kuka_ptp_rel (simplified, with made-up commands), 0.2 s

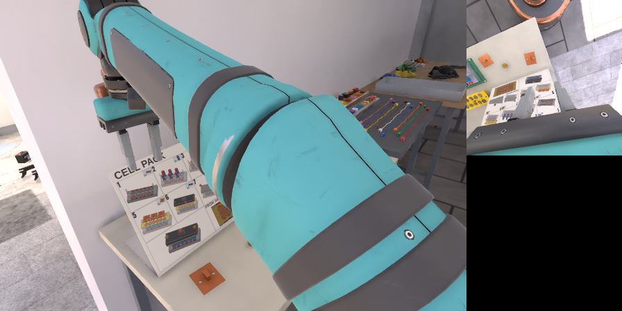R joints -40 -3 81 0 103 -5, 472 342 372, -1 0 -100, -70 71 1, 40. Base. Camera 40 124 605, 88 10 -46, 9 -99 -5

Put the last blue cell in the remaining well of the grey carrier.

SET_base({forward -24.4, left 61.3, turn_left -6.00})
